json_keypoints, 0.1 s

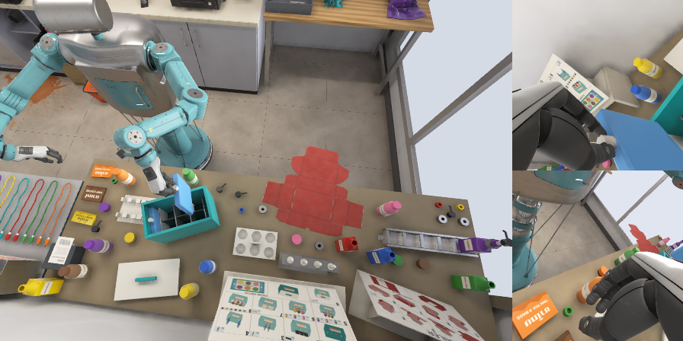R 501 -220 262, -1 1 -100, -38 93 1, 16, tips 15 31 124, 21 62 125, 4 62 125. L 607 407 427, -12 30 -95, -93 -36 0, 3, tips 15 -34 124, 16 -59 125, 7 -45 63. Base. Camera 824 732 1205, -37 -6 -93, -12 99 -1
{"right": {"points": [501.8, -220.8, 382.4, 507.8, -236.7, 262.2, 494.2, -203.2, 262.5], "thumb": [14.9, 31.1, 124.0], "index": [21.5, 62.1, 124.9], "middle": [3.6, 62.5, 124.8]}, "left": {"points": [621.4, 370.7, 540.5, 596.2, 402.9, 427.1, 617.6, 411.3, 427.1], "thumb": [15.2, -33.7, 123.8], "index": [15.8, -59.0, 124.7], "middle": [6.9, -44.5, 63.2]}, "base": [0.0, 0.0, 0.000]}

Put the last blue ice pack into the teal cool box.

{"right": {"points": [501.6, -221.0, 382.3, 507.6, -237.1, 262.2, 493.8, -203.3, 262.5], "thumb": [15.0, 31.4, 123.3], "index": [21.5, 62.0, 124.9], "middle": [3.6, 62.6, 124.6]}, "left": {"points": [619.1, 408.3, 535.3, 594.9, 440.5, 421.8, 613.3, 448.3, 421.9], "thumb": [20.1, -66.1, 107.9], "index": [22.6, -28.1, 108.1], "middle": [6.8, -44.6, 63.2]}, "base": [0.1, 0.0, 0.000]}
